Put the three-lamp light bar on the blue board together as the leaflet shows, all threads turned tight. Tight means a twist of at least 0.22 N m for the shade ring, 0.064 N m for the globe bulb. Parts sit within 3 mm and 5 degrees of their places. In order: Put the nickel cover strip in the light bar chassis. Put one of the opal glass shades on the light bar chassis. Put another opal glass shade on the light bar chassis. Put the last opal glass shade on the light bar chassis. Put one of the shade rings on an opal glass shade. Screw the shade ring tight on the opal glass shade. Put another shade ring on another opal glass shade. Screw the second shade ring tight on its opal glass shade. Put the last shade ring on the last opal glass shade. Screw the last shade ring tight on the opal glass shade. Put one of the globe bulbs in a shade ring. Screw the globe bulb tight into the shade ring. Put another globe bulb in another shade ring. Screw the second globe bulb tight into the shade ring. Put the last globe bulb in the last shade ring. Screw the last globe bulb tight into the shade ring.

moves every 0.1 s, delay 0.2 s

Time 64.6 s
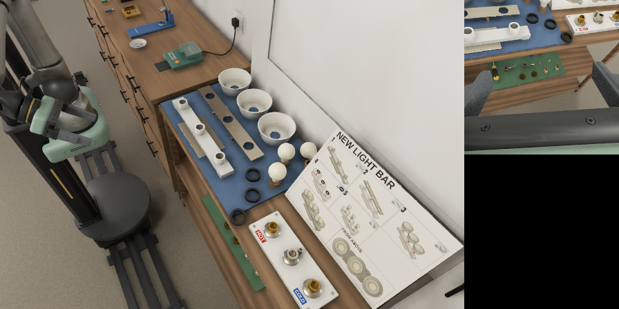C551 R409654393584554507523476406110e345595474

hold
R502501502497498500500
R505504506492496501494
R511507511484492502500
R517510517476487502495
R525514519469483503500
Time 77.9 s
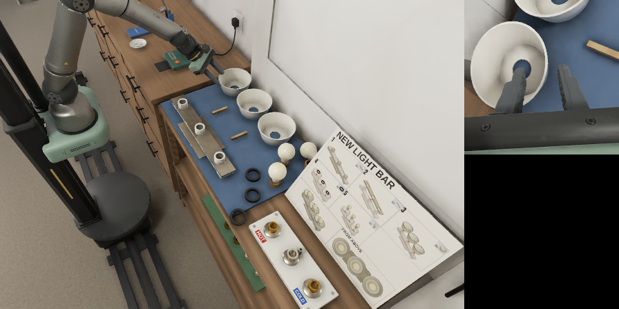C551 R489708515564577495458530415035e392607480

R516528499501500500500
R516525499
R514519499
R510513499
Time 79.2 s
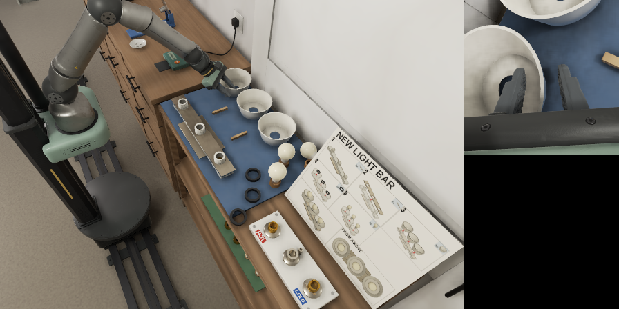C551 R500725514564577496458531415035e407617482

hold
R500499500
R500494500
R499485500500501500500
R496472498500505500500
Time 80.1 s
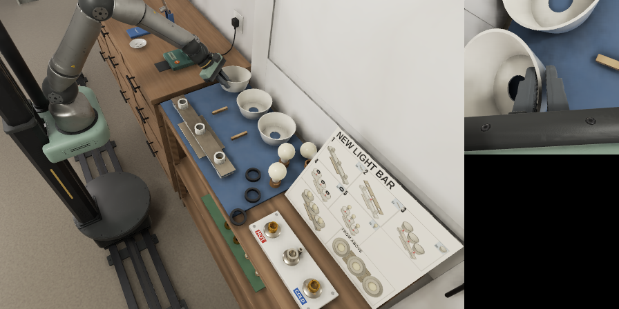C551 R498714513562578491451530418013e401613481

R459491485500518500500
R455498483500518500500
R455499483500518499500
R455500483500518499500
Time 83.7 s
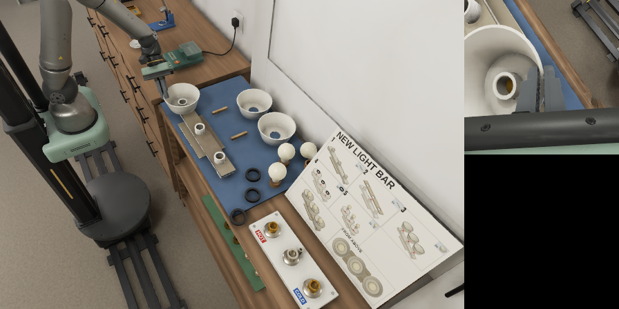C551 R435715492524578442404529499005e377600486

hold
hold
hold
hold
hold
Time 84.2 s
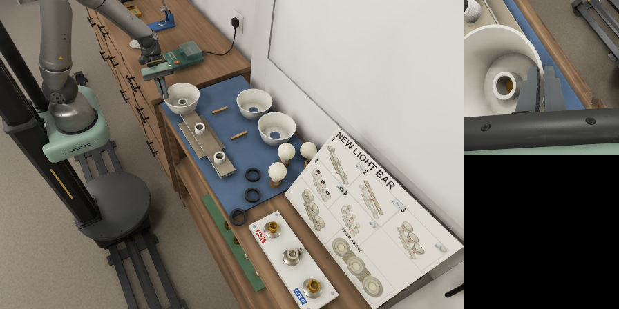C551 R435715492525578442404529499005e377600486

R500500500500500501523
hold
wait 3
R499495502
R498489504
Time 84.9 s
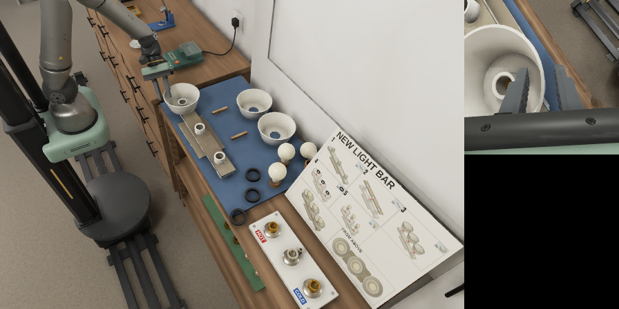C551 R435715492524578442404528498028e377601486

R497479509
R497470513500499501503
R512473509500495501500
R533483502501490501500
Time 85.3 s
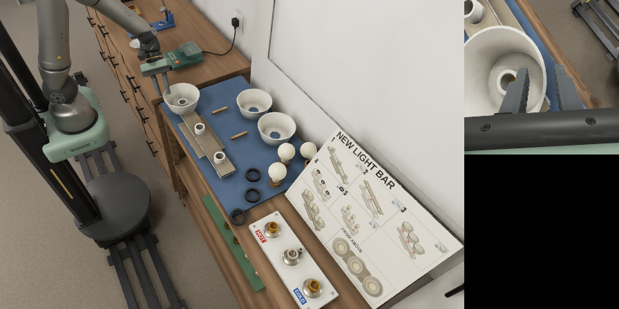C551 R434710494524578442404528499028e373599486

R546495497502487501500
R550502493502485500500
R552505492502484500500
R553506491501484499503
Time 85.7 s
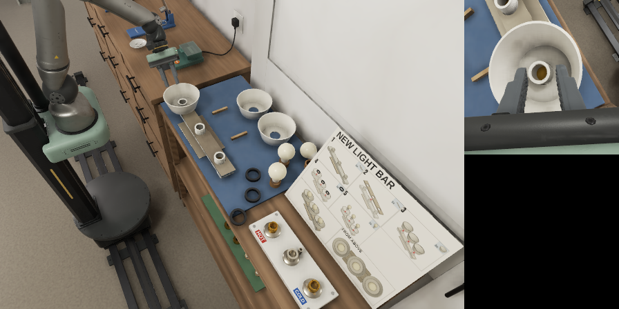C551 R446702496530579447405527486031e372599484

R553506491500484499500
R552506492500484498500
R552506492500484498500
R552505492499484498500e527513488
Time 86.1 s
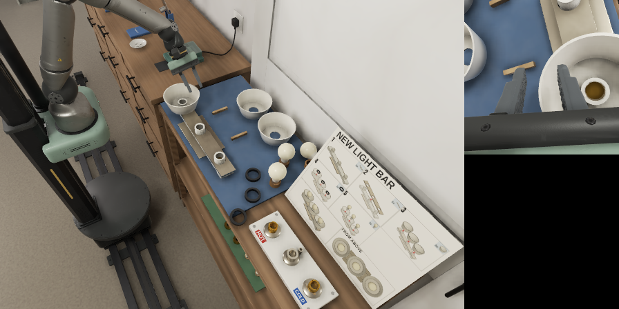C551 R469704492541580457411527464034e382602482

R550505492499485497500
R545505492499487497500
R535504495499489497500
R525503496499492498500
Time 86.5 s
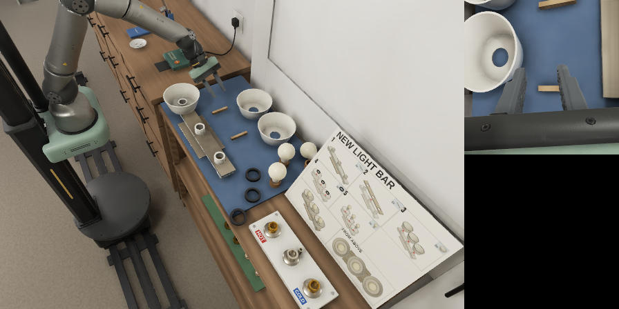C551 R492706488552579467422529445034e394608477

R515501497499495498500
R508501499
R504500500500499499500
hold
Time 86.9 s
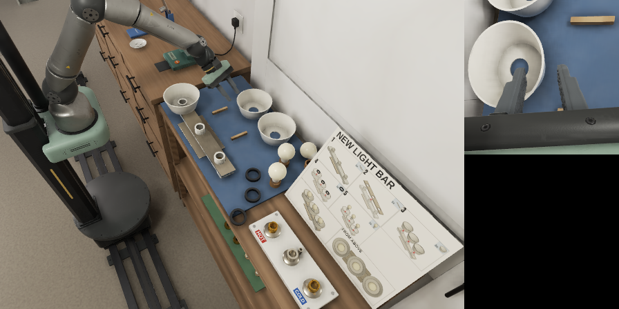C551 R504707486558576472430530435034e400612475

hold
hold
R502505500
R505511498
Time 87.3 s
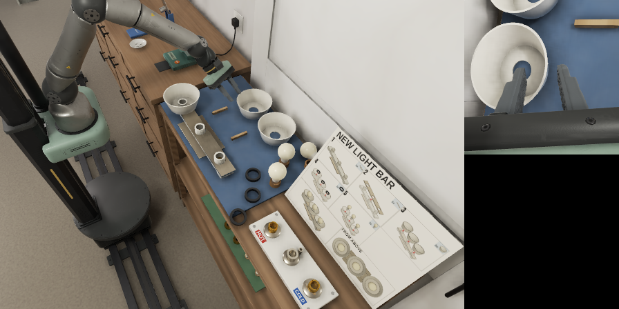C551 R505707486559576473431530434034e400612475

R509519496
R512525494
R514527494
R515525494
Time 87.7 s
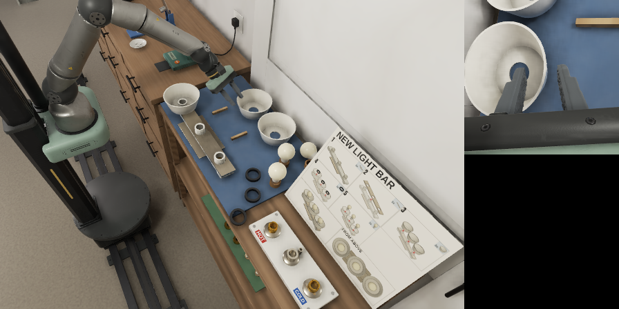C551 R507714485559576473431530434034e404614476

R512519494
R509513496
R506507497
R504504498
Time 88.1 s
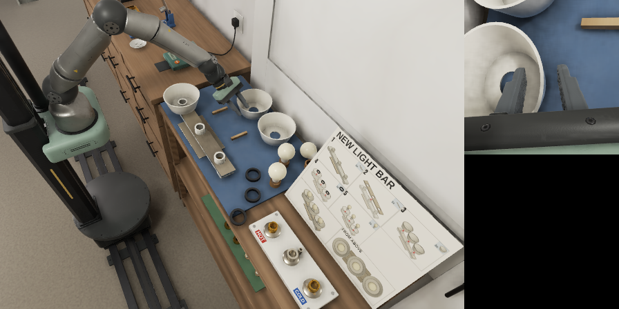C551 R513724482559576473431530434034e412621476

hold
hold
hold
R500500500500500500466
hold
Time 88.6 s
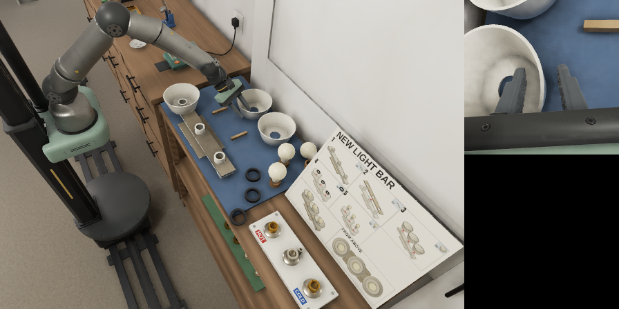C551 R515725482559576473431530434034e414623476

hold
hold
R500498500
R500492500
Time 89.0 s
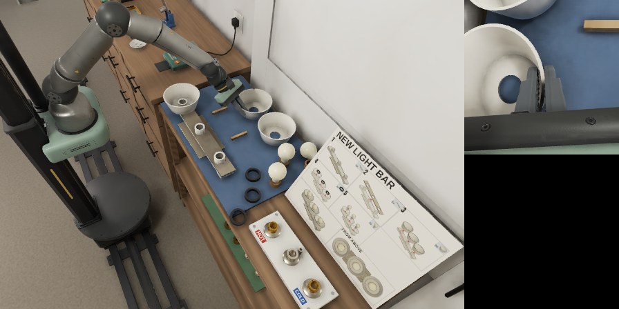C551 R515725482559576473431530434006e414623476

R498481499
R496469498501502500500
R489464494501504500500e480483491
R480464488500505500500
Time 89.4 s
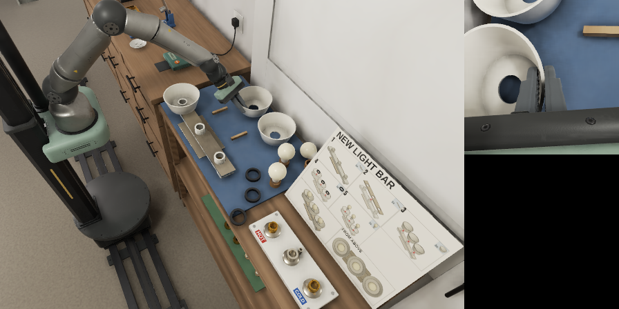C551 R514719481559576472431530434006e412621475

R470472482500506500500
R462485479501506500500
R458495475500506500500
R457499474500505500500
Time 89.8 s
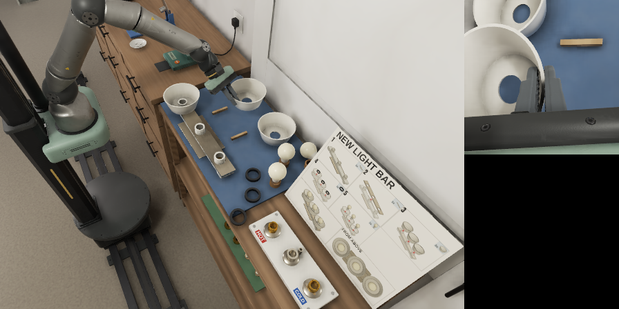C551 R504706475556576468426530440006e400612472

R457500475500505500500
R456500474500506500500
R456500475500506500500
R457500475500506500500
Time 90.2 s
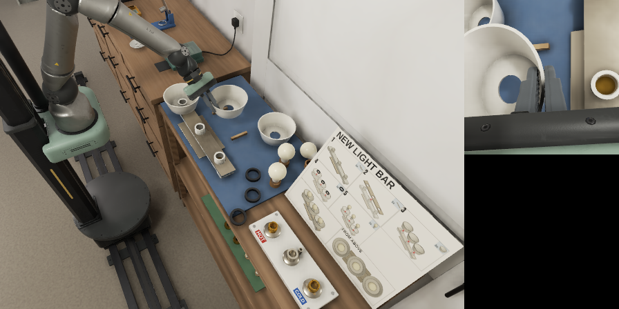C551 R484706464553576464421530446006e386604472

R459501476500505499500
R462502477500505499500
R470505483500504500500
R482509490
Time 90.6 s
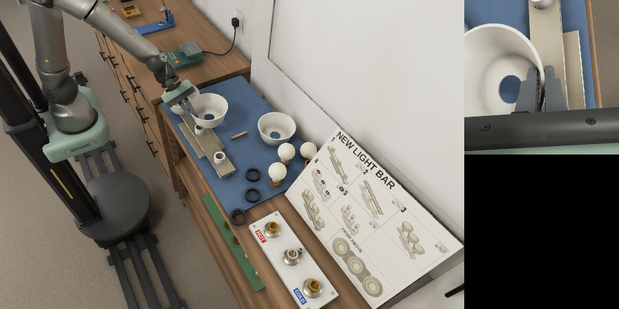C551 R466706453551576459417530453006e372599474

R492510495500501500500
R498508498
R500505500
hold
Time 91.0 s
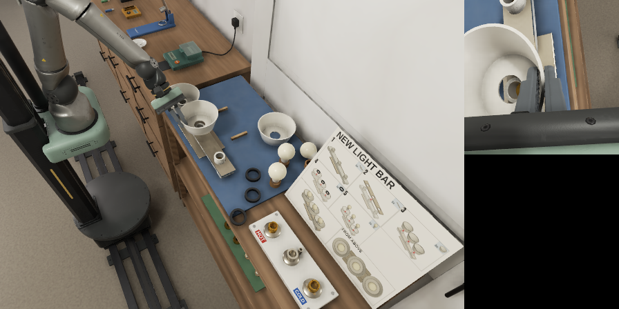C551 R458710449549576458416530455006e368598474

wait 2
R500499501
R499500501500500500500
R499501501
R500503501
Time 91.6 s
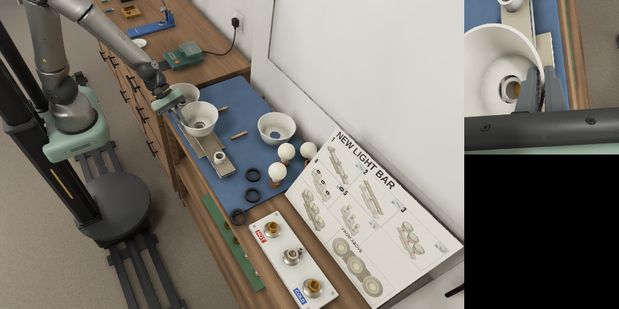C551 R459711449549576458416530455006e370598474

R500505501
R500505500
R500505500
R500505500
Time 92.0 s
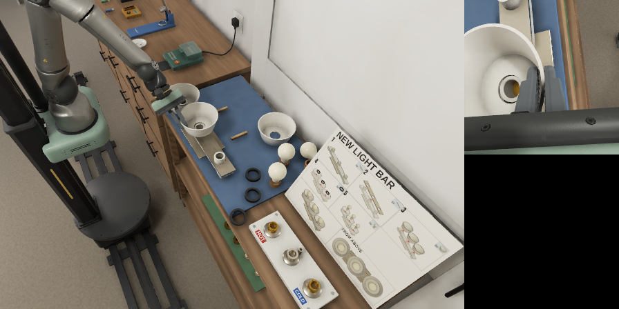C551 R458712449549576458415529455006e371598473

R500504500
R500504500
R500505500
R500505500
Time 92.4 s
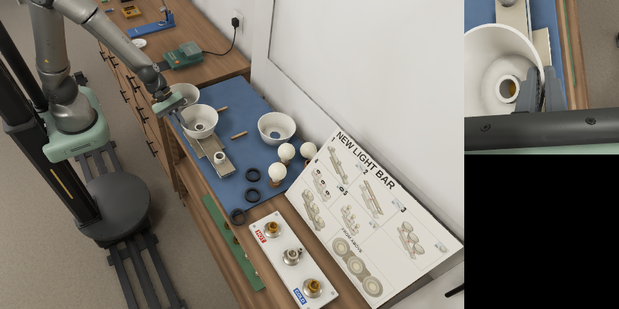C551 R458715449549576458415529455006e373599473

R500504500
R500504500
R500503500
hold
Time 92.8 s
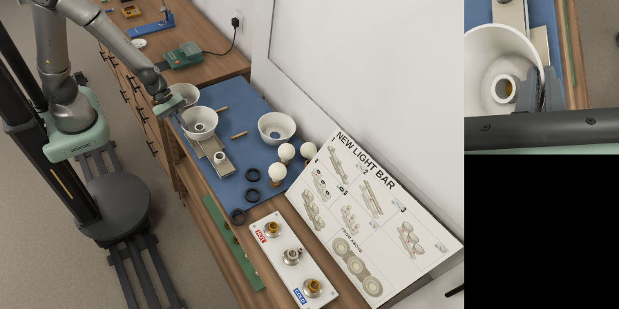C551 R458717449549576458415529455006e375600473

hold
R500502500500500501522
hold
hold
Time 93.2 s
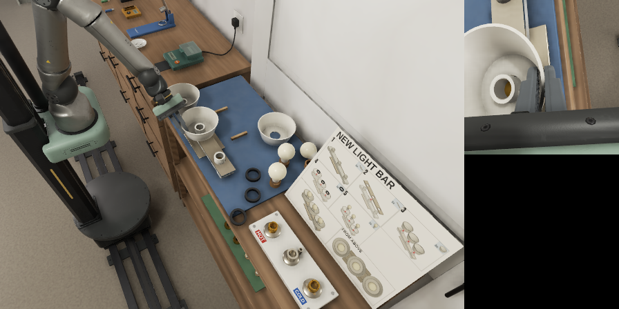C551 R458718449549576457416530455006e376600472

R500500500
R499497501
R497491503
R494482506
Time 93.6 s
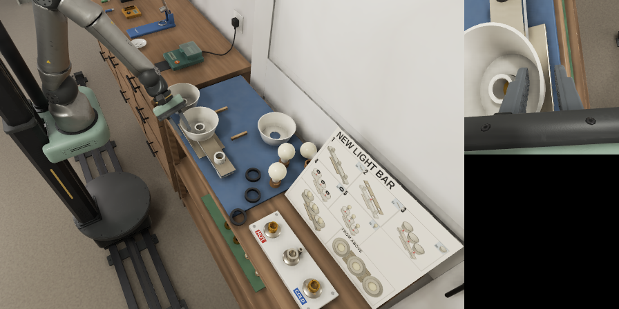C551 R458718449549576457415529455028e376600472

R490472509
R500471509500499500500
R520478506500497500500
R539488503500496500500
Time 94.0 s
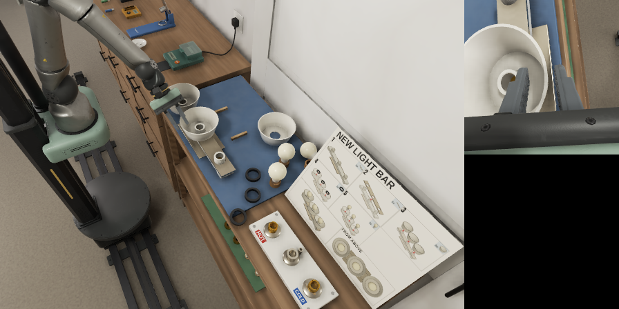C551 R456710452549576457415529455028e367597475

R547496500500495500500e532508489
R550500499500495500503
R551501498500495499500
R552501500499495499500
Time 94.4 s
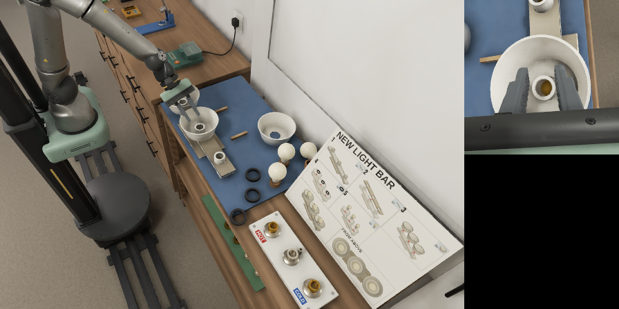C551 R470704454551576460418529450028e373599473

R552500499499495499500
R552500499500495499500
R551501499500494498500
R549503499500494498503
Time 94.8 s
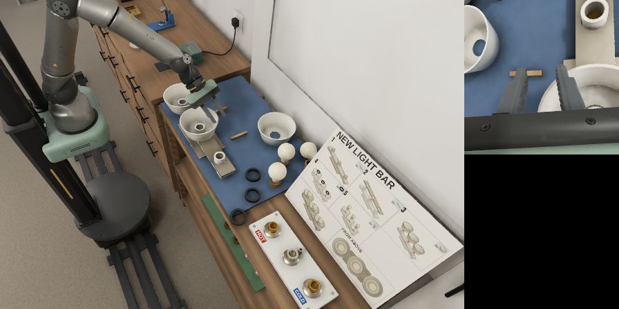C551 R493704453554576464422529444031e389606468

R546504499500495499500
R538504498499496499500e525522489
R527505499e518517492
R517504500500498499500
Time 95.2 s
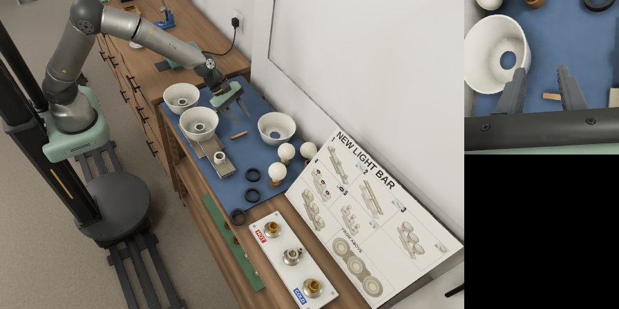C551 R514705453557575468427530438034e403615463

R510502500
R505501499
R502500500
hold
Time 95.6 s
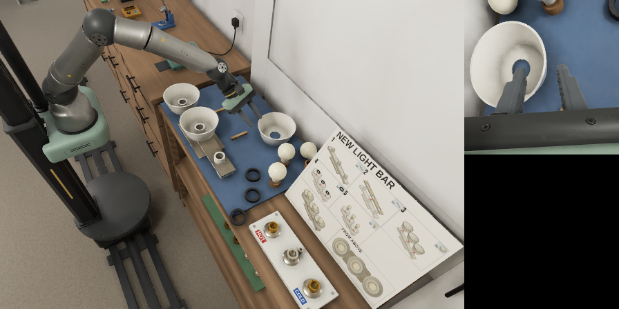C551 R523707452559575470429530436034e409621461

hold
R502505499
R505511497
R509519495
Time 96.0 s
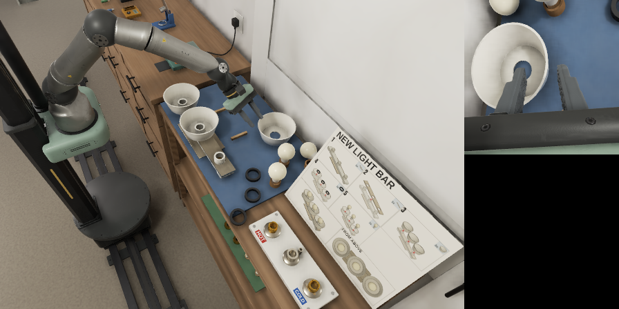C551 R524707452559575470429530436034e409621461

R512524494500500499500
R515527493
R516525491
R513519493
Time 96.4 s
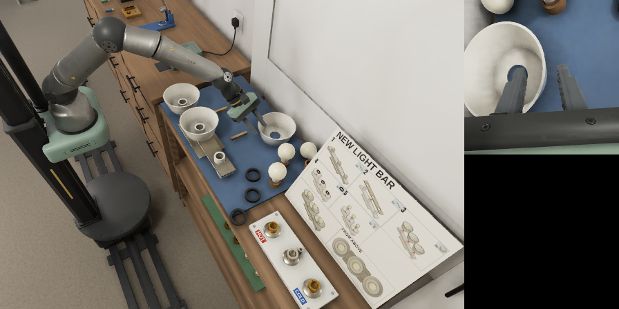C551 R528717450559574470429530436034e414626461

R509513496
R506507497
R503504498
R501501499
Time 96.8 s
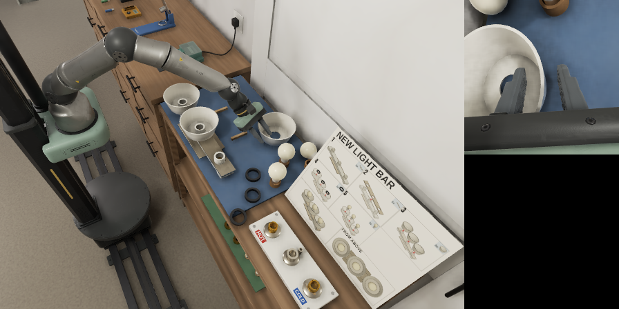C551 R533724447560574470429530436034e421634460

hold
hold
R500500500500500500466
hold
hold
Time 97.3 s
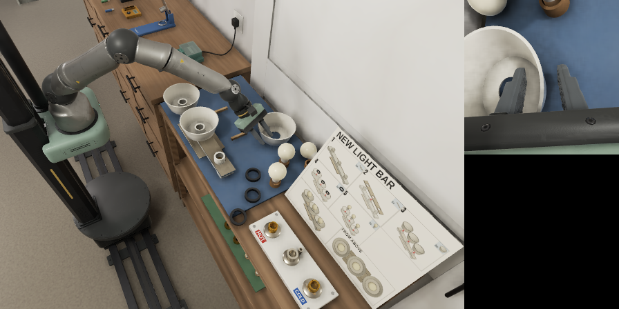C551 R534725447560574470430530436034e421635459

hold
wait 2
R500497500
R500492500
R499481499500501500500
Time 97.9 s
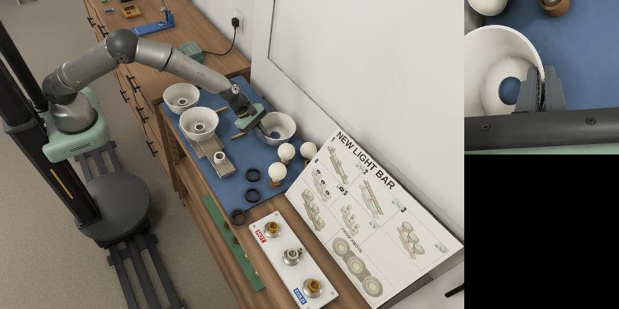C551 R534725447560574469429530436006e421635459

R496470497500502500500
R489463494501504500500
R479464488501506500500
R469472483501507500500
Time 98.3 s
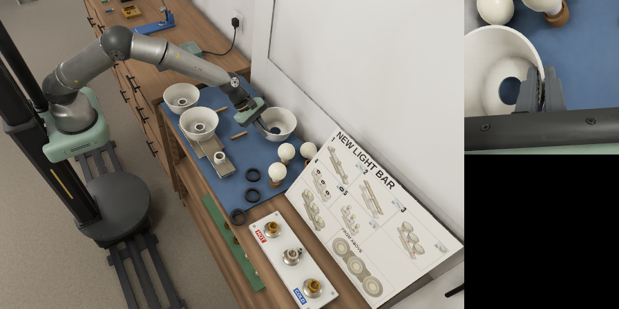C551 R533715446558575468428530438006e419632459

R462485478500507500500e472474497
R458495476500506500500
R456499475500506500500
R456499475500507500500
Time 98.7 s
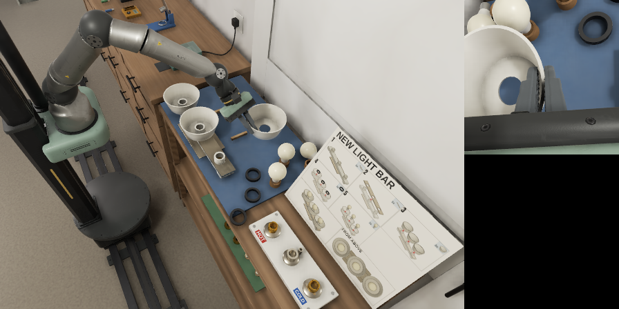C551 R518705438555575463422530445006e408620458

R457500475501506500500
R456500476501506500500
R456500475500507500500
R459500477499506499500
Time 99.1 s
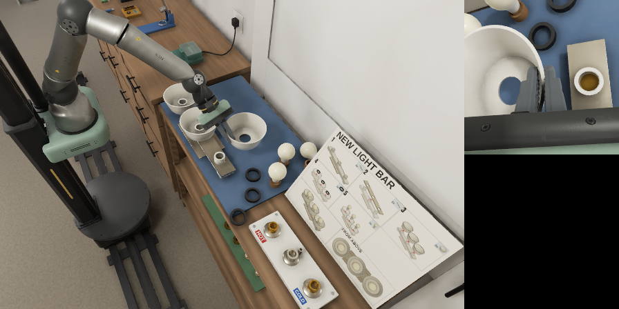C551 R498705426551575458417530453006e396611459

R462502479500505499500
R470505484500504500500
R482509489500503500500e496499498
R493510496e502502497
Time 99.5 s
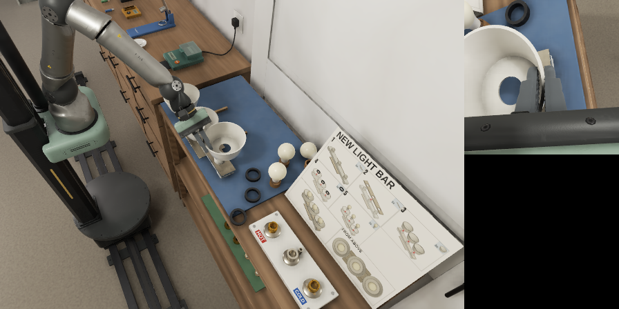C551 R481706417548574454414531460006e386605461

R497508498e504502498
R499505500
hold
hold
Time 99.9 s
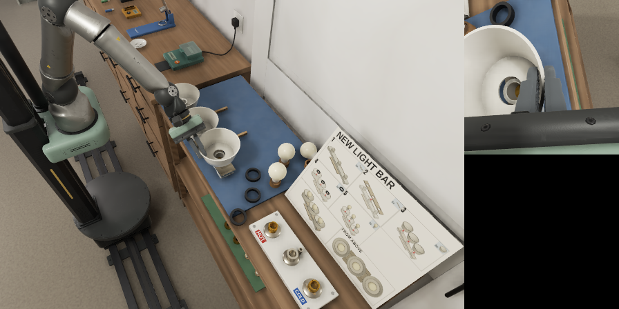C551 R477710415547575453413530461006e385605460

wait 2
R501499501499500501500
R501501501
R501504501
R500505500
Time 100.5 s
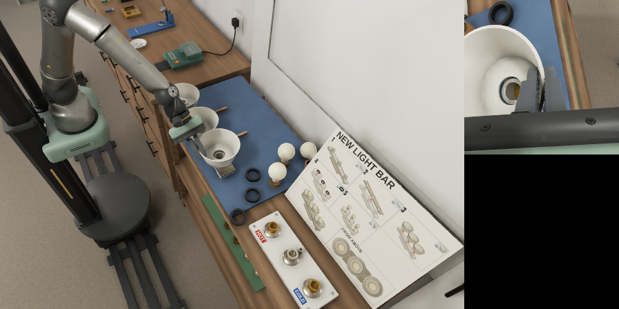C551 R477710415546575452413529461006e386605460

R500505500
R500505500
R500504500
R500504501
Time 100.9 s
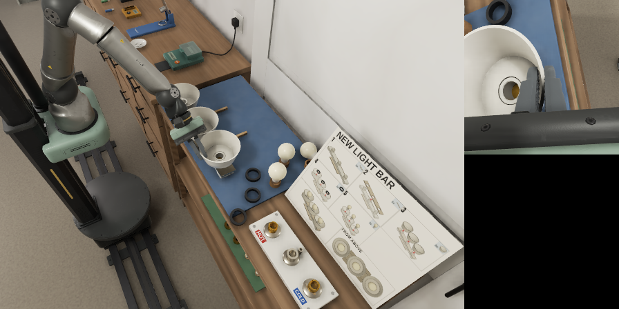C551 R478713415546575452413529461006e387606460

R500505501
R500505500
R500504500
R500504500
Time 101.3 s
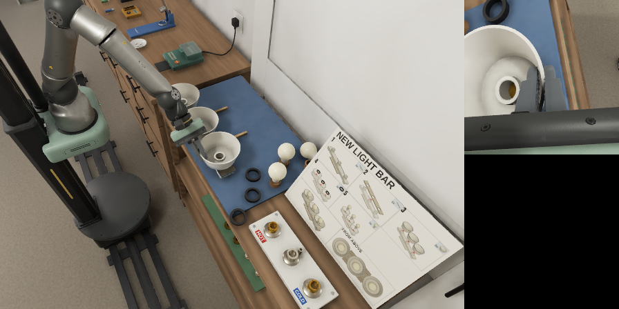C551 R478715415546575452412529461006e389607460

R500505500
R500504500
hold
hold
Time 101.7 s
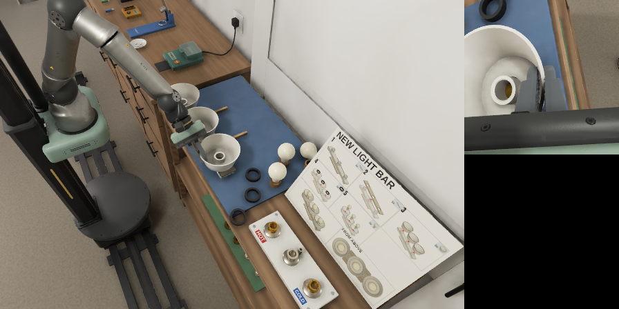C551 R478717415546575452413529461006e390608460

R500500500500500500500
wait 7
R500500500500500500522
hold
hold
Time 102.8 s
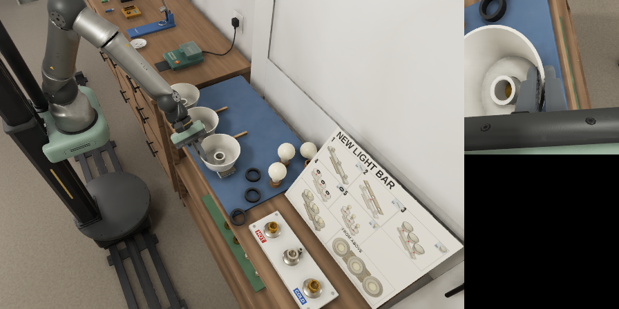C551 R478717415546574452413529461006e390608460

hold
hold
R499497501
R497493503
R494484507
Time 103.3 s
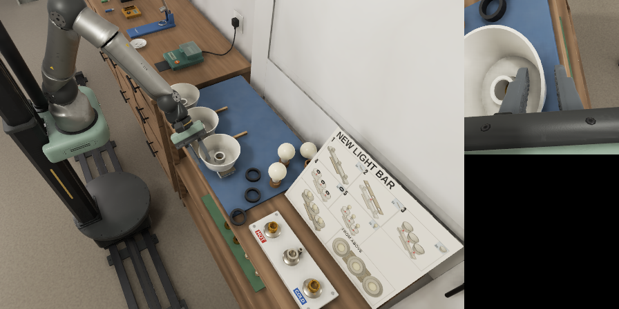C551 R477717415546574452413529461028e390608460

R491474510500500501520
R489469515
R490471521500500500530
R493478522
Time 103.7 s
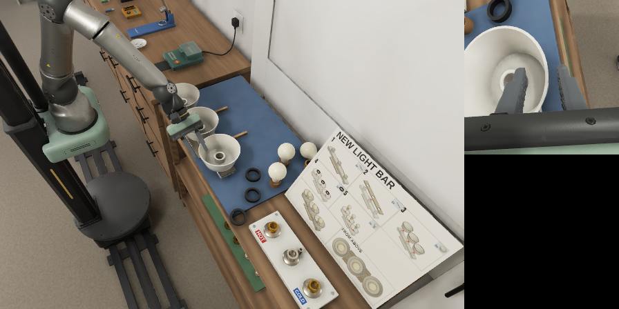C551 R474708419546575452413529461047e384604463

R496487518500500500505
R498494512
R499497507
R500498504
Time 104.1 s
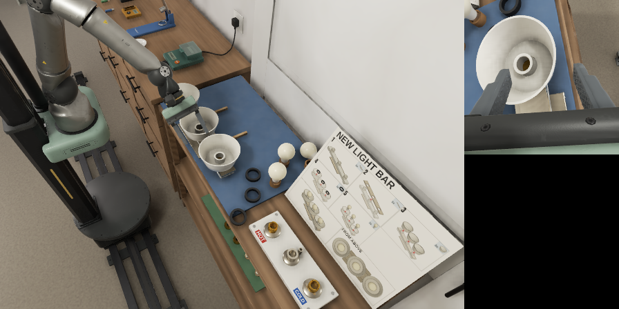C551 R472700427546574452413529461068e375600467

hold
R500500500
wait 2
B500496500
B500486500
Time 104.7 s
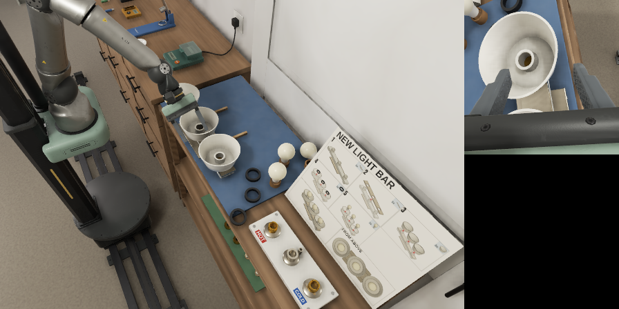C551 R471699429546575452413529461068e374599468

B501472500
B501459500
B500449500
B501443500
